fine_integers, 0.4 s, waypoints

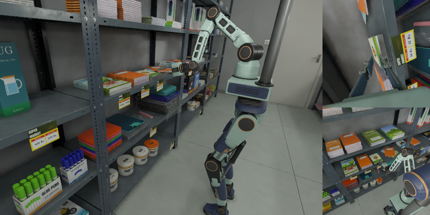R 634 6 997, 96 4 -27, -27 -1 -96, 24. Base. Camera -66 1200 1263, 45 -81 -38, -86 -51 5
63424,578,99740,-14246,13759,-10412,2400,0,0,0

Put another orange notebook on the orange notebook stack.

65722,648,99753,-14294,13685,-10356,2400,7,-14,0
